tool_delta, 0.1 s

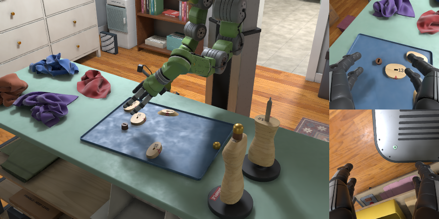R -7 1180 1847, 0 100 0, 51 0 -86, 126, tips 18 -74 147, 18 74 147, -18 74 147, -18 -74 147. L -123 725 1246, -68 72 15, 22 0 98, 97, tips 18 57 147, 18 -56 147, -18 -56 147, -18 56 147. Base. Camera 1627, -1 52 85, 100 1 0

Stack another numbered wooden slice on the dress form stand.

R500500500t500500500r500500500 L486533529495501505499i500500500m500500500r500500500 B500500500
